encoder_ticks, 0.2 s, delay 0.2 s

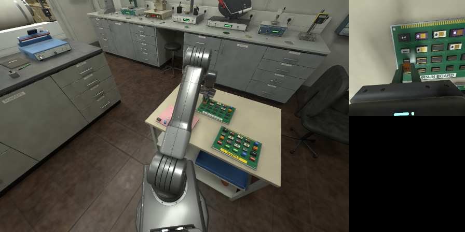R joints 23 65 54 0 61 14, 639 -324 64, 0 0 -100, -61 -79 0, 19. Torso joints 408. Base. Camera -89 -9 737, 66 -6 -75, -9 -100 0
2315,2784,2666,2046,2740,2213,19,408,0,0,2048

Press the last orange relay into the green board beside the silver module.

2314,2797,2667,2046,2727,2213,0,408,0,0,2048
